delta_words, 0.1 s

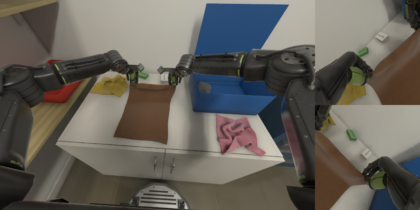R 87 443 542, 0 100 4, -15 -4 99, 0, tips 15 46 122, 26 55 125, 4 57 126, -12 51 122, -28 52 110. L -130 436 556, 1 100 4, -26 4 -97, 0, tips 16 -39 124, 22 -53 126, 2 -53 126, -13 -47 121, -28 -49 109. Base. Head 3 49. Camera 574, 0 75 66, 100 0 0

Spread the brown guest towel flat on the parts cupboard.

R right 1 down 23 away 25 tipaway 2t505526485i494483492m501490495r500500500l500500500 L right 2 down 24 away 25 tipaway 2 tipright 1t503466482i497522490m502510495l500499500 B500500500 E500500
